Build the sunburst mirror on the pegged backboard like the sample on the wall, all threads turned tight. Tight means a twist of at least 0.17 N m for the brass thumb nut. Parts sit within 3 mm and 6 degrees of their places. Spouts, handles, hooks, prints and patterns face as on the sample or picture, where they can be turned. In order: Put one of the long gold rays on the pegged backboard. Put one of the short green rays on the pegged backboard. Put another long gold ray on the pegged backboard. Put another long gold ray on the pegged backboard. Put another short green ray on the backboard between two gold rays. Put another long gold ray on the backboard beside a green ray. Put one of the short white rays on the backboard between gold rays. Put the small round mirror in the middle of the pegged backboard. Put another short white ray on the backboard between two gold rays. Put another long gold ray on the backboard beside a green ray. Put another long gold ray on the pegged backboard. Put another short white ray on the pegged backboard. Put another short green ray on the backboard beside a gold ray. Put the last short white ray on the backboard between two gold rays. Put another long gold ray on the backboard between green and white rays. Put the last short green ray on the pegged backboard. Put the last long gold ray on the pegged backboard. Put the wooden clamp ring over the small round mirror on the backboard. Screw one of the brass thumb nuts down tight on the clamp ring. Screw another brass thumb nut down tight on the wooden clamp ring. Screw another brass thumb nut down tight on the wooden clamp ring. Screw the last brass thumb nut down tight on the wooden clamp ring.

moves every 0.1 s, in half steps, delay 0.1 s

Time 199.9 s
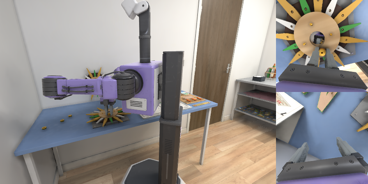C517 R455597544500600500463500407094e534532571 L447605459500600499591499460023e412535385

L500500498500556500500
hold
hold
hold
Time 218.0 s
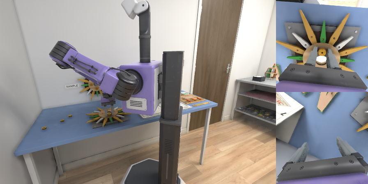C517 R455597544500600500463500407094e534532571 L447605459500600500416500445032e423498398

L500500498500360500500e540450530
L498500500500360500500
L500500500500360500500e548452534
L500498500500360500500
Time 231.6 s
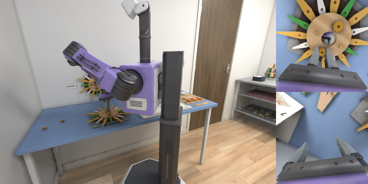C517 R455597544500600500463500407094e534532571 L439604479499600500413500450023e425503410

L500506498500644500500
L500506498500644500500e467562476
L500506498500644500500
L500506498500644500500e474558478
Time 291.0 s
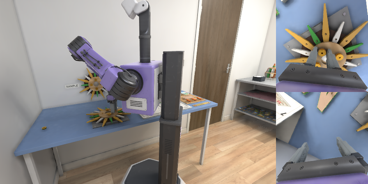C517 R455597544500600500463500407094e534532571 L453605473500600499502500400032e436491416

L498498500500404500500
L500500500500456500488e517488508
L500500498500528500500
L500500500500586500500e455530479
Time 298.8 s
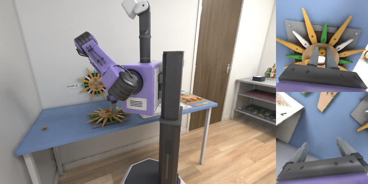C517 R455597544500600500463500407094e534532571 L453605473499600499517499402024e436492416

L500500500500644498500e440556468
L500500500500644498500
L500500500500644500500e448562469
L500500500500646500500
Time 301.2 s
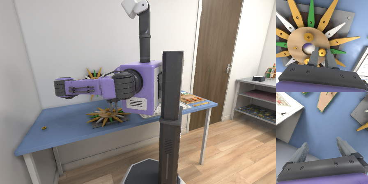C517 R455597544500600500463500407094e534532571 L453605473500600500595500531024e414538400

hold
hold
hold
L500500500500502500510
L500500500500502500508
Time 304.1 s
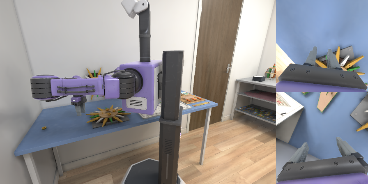C517 R455597544500600500463500407094e534531571 L398599451501600501512499599035e414530369

L419500467500450502500e502502490
L419498467500452502500e502498492
L420500465500452502500e501498494
L422500466500452500500
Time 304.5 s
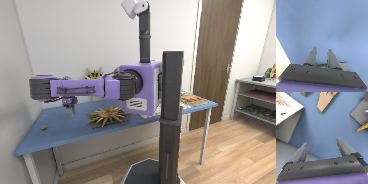C517 R455597544500600500463500407094e534532571 L385599445500600501484499599035e414530368

L420500465500450500500
L419500467500450500500
L419500467500450500500
L421500468500450500500e497504514
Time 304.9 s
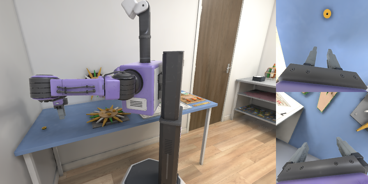C517 R455597544500600500463500407094e534532571 L372600440501600501458500591035e414529368

L419498467500450500500e496504519
L420500465500450502500e496508519
L419500467500450502500e494510527
L422506466500450502500
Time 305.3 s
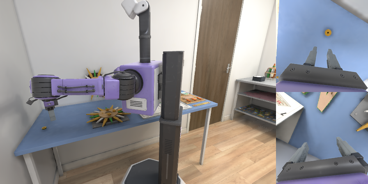C517 R455597544500600500463500407094e534532571 L357599434500600501431500573035e413530372

L427512469500452500500
L448524478500464500500
L470532489
L489528495500492502500
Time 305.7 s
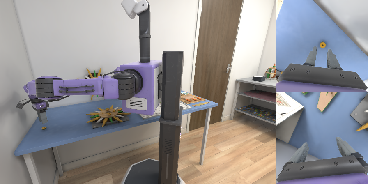C517 R455597544500600500463500407094e534532571 L349602430501600501419500559035e412533377

L496520499
hold
L500504500
hold
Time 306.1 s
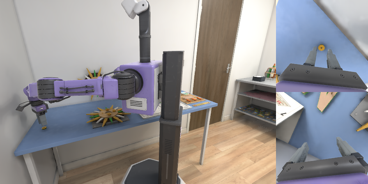C517 R455597544500600500463500407094e534532571 L349605430500600501418500558035e412534378

hold
hold
L500508498
L503520497
L503532497
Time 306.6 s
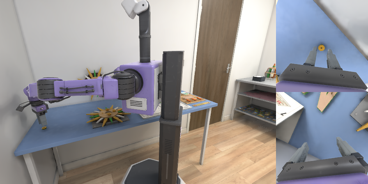C517 R455597544500600500463500407094e534532571 L349607430500600500418500558035e412534377

L503536497
L500532498
L500526500
L500516500
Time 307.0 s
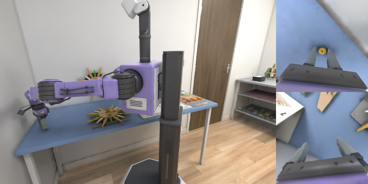C517 R455597544500600500463500407094e534532571 L349611430500600500419500558035e412536378

hold
hold
hold
L500500500500500500465
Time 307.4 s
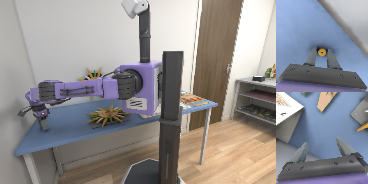C517 R455597544500600500463500407094e534532571 L349613430500600501419500558035e412537378

hold
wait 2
L500496500
L500482500
L500466500
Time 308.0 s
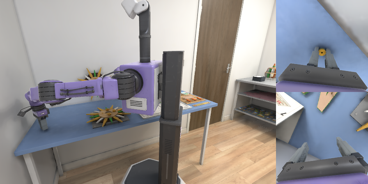C517 R455597544500600500463500407094e534532571 L349612430500600500419500558024e412537378

L500452500
L500448500e500482490
L500462500
L500478500
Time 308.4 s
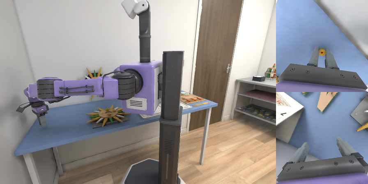C517 R455597544500600500463500407094e534532571 L349604430500600501419499558024e412534377

hold
hold
hold
L504484501500496500500
L511472505500490500500
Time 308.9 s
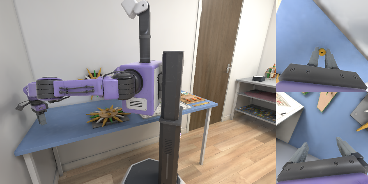C517 R455597544500600500463500407094e534532571 L349603430500600500418500558024e412533376

L541468518500478500500
L575478532500470500500
L607490543500462500500
L622496551500458498500e507470469
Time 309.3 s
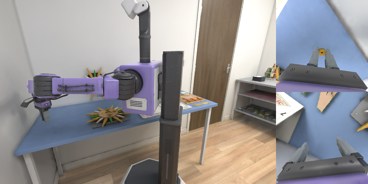C517 R455597544500600500463500407094e534532571 L361599435499600501410499543024e413528372

L630498552500456498500e508472475
L630500552500456498500e505476489
L631500553500456498500
L631500553500456498500
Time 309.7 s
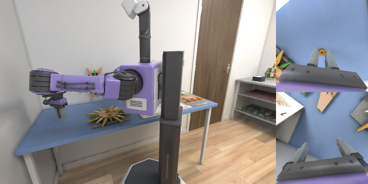C517 R455597544500600500463500407094e534532571 L379599442499600500403499523024e414523368

L631498555500456498500
L631500555498456498500e501466531
L629500554498456498500e501466541
L629500554500454498500e501468548
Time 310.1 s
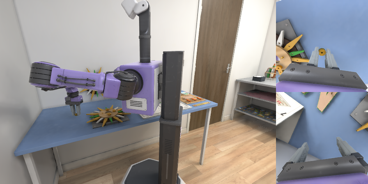C517 R455597544500600500463500407094e534532571 L400599451499600500400499498024e415518373

L630500552500454498500e502468552
L630500552500456498500
L626500551500458498500
L616500547500460500500
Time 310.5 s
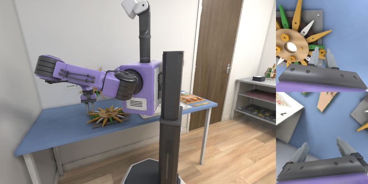C517 R455597544500600500463500407094e534532571 L420599459499600500404500473024e416512382

L590506537500472500500e509480560
L560512524500484500500
L530512511500494498500
L511508505
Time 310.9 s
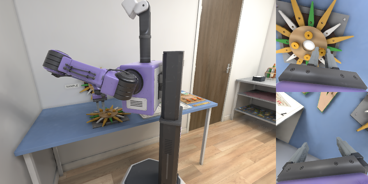C517 R455597544500600500463500407094e534532571 L433601464499600500408499461024e417509391

hold
hold
L502500500
hold
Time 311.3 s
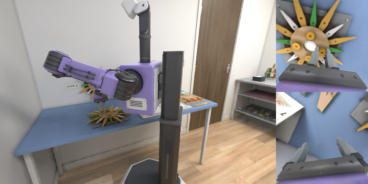C517 R455597544500600500463500407094e534532571 L433601465500600500408500461024e417510391

hold
L500500500
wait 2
L500502502
L498506502500502500500
L498510502
L498510502
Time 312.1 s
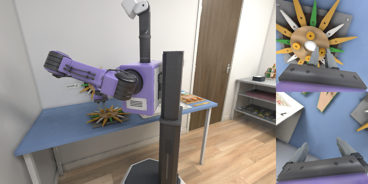C517 R455597544500600500463500407094e534532571 L433602465500600500408500462024e417510391

L500510500
L502510500
hold
hold
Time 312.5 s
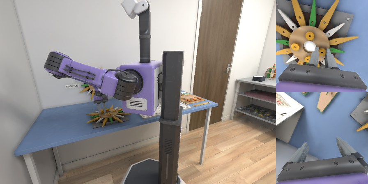C517 R455597544500600500463500407094e534532571 L433604465500600500408500462024e416511392

hold
hold
L500502500
L500504500500506500506
L500504500500544500500e493520494
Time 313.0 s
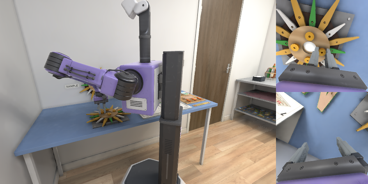C517 R455597544500600500463500407094e534532571 L433604465499600500407499462024e416511392

L500504500500588500500
L500504500500624500500e484548480
L500504500500640500500
L500504500500644500500e486554480
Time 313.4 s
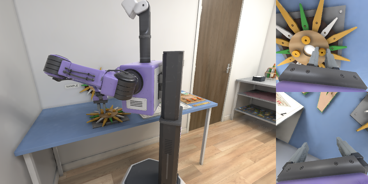C517 R455597544500600500463500407094e534532571 L433604465499600500400499507024e415516390

L500504500500644500500
L500504500500644500500e491554488
L500504500500646500500
L500504500500646500500
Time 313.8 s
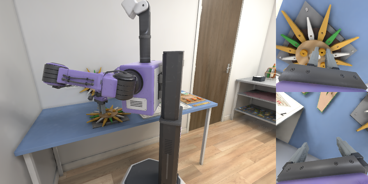C517 R455597544500600500463500407094e534532571 L433604465500600500435500576024e413524387

L500504500500646500500e495546487
L500504500500644500500
L500506500500644500500e496552489
L500506500500646500500
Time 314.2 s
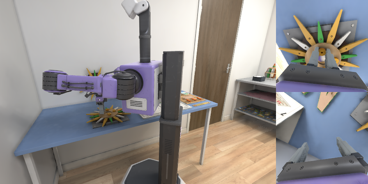C517 R455597544500600500463500407094e534532571 L433604465500600500520500598024e412530386

L500506500500646500500e499544494
L500506500500646500500
L500506500500644500500e501542494
L500506500500644500500e503544497
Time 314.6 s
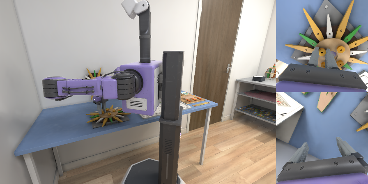C517 R455597544500600500463500407094e534532571 L433604465500600500579500562024e412536385

L500506500500644500500
L500506500500646500500e505546497
L500506500500638500500
L500506500500602500500
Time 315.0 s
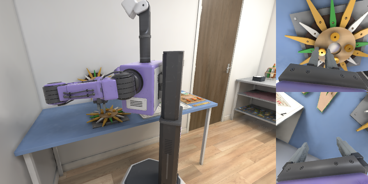C517 R455597544500600500463500407094e534532571 L433604465500600500599500487024e413543384

hold
L500506500500522500500
hold
hold
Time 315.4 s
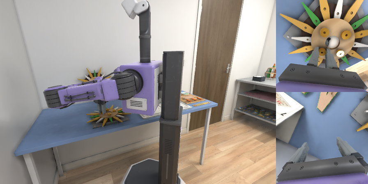C517 R455597544500600500463500407094e534532571 L433604465500600500589500454024e413544384

hold
L500506500500498500510
L500504500500496500507
L498500500500498500500
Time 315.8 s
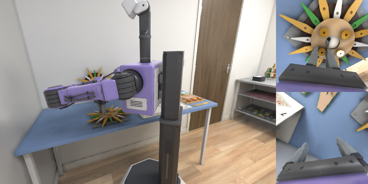C517 R455597544500600500463500407094e534532571 L433605465500600499589500455034e413545384

L498494500500494500500
L500496500500460500500e498492498
L500498502500416500500
L500500500500380500500e497474503
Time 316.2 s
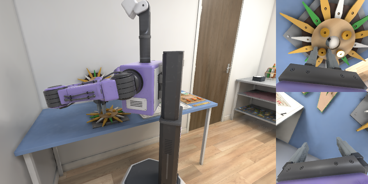C517 R455597544500600500463500407094e534532571 L433604465500600499593500464031e413543384

L500498500500364500500
L500498500500360500500e497466503
L500498500500358500500
L500500500500358500500e499464506
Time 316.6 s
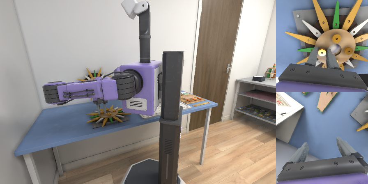C517 R455597544500600500463500407094e534532571 L433604465500600500593500536031e412537385

L500500500500358500500
L500500500500358500500e501464506
L500500500500358500500
L500500500500358500500e502466509
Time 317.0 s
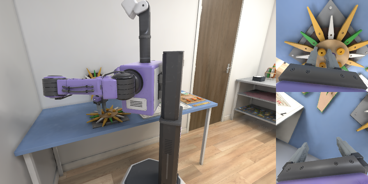C517 R455597544500600500463500407094e534532571 L433604465500600500540500592031e412531386

L500500500500358500500
L500500500500358500500e504462509
L500500500500358500500
L500500500500358498500e506460510
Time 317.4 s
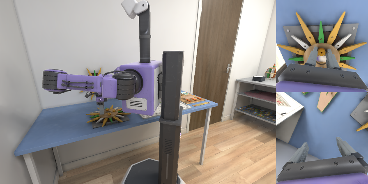C517 R455597544500600500463500407094e534532571 L433604465500600500462499593031e413524387

L500498500500358498500
L500500498500358498500e509462514
L500500500500360500500
L500500500498360500500e512458517
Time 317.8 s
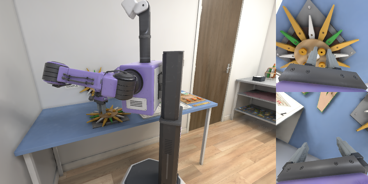C517 R455597544500600500463500407094e534532571 L433604465500600501404500529031e414517390

L500498500498360500500
L500498500500358500500e516456520
L500500498500358500500
L500500498500358500500e520454521
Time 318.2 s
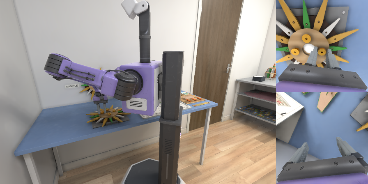C517 R455597544500600500463500407094e534532571 L433604465499600500412499453031e417510393

L500500498500358500500
L500500500500358500500e527452527
L500500500500358500500
L500500500500358500500e531454528
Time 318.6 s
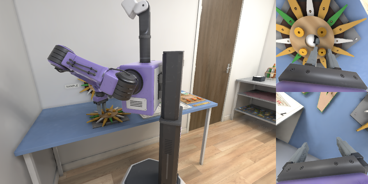C517 R455597544500600500463500407094e534532571 L433604465499600500472499404031e421502397

L500500500500358500500
L500498500500360500500e537454533
L500498500500366500500
L500498500500404500500
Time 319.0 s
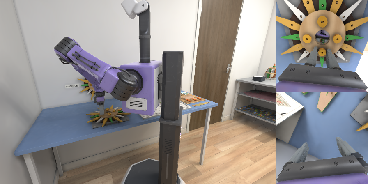C517 R455597544500600500463500407094e534532571 L433604465500600499548499412031e427494403

L500500500500456500489
L500500500500528500500e488512489
L500500500500586500500
L498500502502622500500e457548463
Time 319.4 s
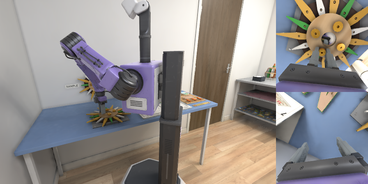C517 R455597544500600500463500407094e534532571 L433604465500600499558499419023e428493403

L498500502502638500500
L498500502502642500500e458556461
L498500502502644500500
L498500502500644498500e464558467
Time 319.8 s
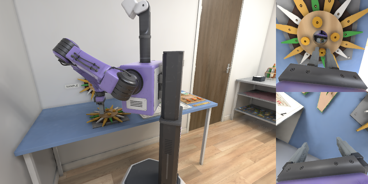C517 R455597544500600500463500407094e534532571 L433604465499600499478499402023e422501398

L498500502500644498500
L498500502500642498500e472556471
L498500502502642500500
L497500503502642500500e478556472
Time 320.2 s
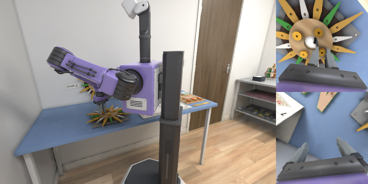C517 R455597544500600500463500407094e534532571 L433604465500600499421499439023e417509393

L497500503502644498500
L499500504502644498500e483556478
L499500504502644498500
L499500504502644500500e486550478
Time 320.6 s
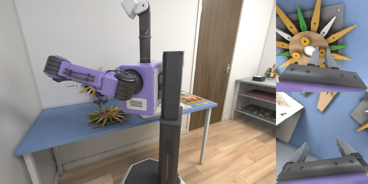C517 R455597544500600500463500407094e534532571 L433604465500600500403500523023e414517390

L499500504502644498500
L500500502500642498500e489554483
L500500502500642498500
L500500502500642498500
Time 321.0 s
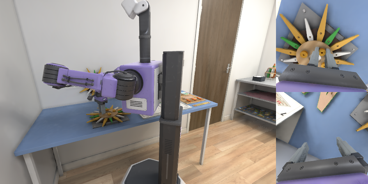C517 R455597544500600500463500407094e534532571 L433604465500600500440500580023e413524387

L500500502500644498500e496542491
L500500502500644498500
L500500502500644498500e496550489
L500500502500642500500
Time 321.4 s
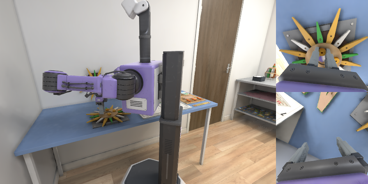C517 R455597544500600500463500407094e534532571 L433604465500600500525500597023e412531386

L500500502500642500500e499544494
L500500502500642500500
L500500500500642500500e501540494
L500500500500642500500
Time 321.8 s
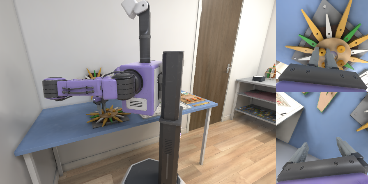C517 R455597544500600500463500407094e534532571 L433604465500600500586500551023e412537385

L500500500500642500500e504546493
L500502500500642500500
L498502500500634500500
L498502500500598500500
